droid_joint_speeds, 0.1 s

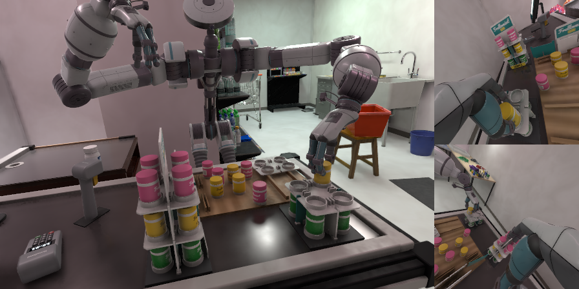R joints 94 62 -27 121 -96 99 -155, 599 -302 488, 0 0 -100, 91 41 0, 119, tips 21 -14 152, 30 130 154, 6 130 155. L joints 119 46 -106 84 116 -44 -36, 826 179 158, -1 -2 -100, -47 88 -2, 39, tips 21 -27 154, 30 -87 155, 6 -87 154. Torso joints 452. Camera 1427 -241 469, -93 17 -31, 20 98 -7

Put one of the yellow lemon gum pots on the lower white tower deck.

[0.00, 0.00, 0.00, 0.00, 0.00, 0.00, 0.00, 0.00, 0.000, 0.000, 0.000, 0.000, 0.000, 0.000, 0.000, 0.000, 0.000, 0.00, 0.00, 0.00, 0.00, 0.00, 0.00, 0.00, 0.66, 0.000, 0.011, 0.000, 0.000, -0.011, 0.000, 0.000, -0.010, 0.000, 0.000]
